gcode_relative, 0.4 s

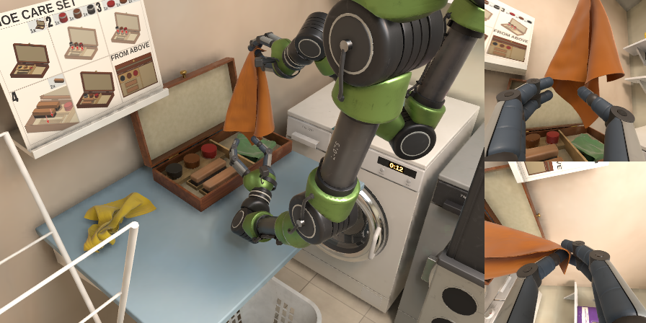R 525 -53 1358, 95 -27 -13, 12 -6 99, 0, tips 0 -2 145, 12 3 148, -12 5 146. L 524 -9 1097, 75 -36 55, -44 -90 0, 37, tips 0 28 145, 12 -26 147, -12 -26 147. Base. Camera -179 808 1815, 53 -61 -59, -75 -66 -1

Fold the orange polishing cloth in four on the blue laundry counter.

T2 G91 G1 X7.0 Y-2.2 Z0.2 A-0.1 B-0.2 C1.0 S36.8
